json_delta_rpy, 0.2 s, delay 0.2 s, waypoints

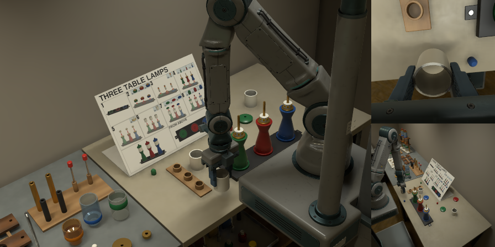R 307 161 870, 0 0 -100, -2 -100 0, 50. Base. Camera -582 909 1899, 67 -47 -57, -62 -78 -7

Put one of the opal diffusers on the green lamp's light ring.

{"arm": {"position": {"x": 9.5, "y": -20.3, "z": 100.0}, "rotation": {"roll": 0.0, "pitch": 0.1, "yaw": 0.0}, "grip": 0.41}, "base": {"forward": -0.7, "left": 0.0, "turn_left": 0.0}}
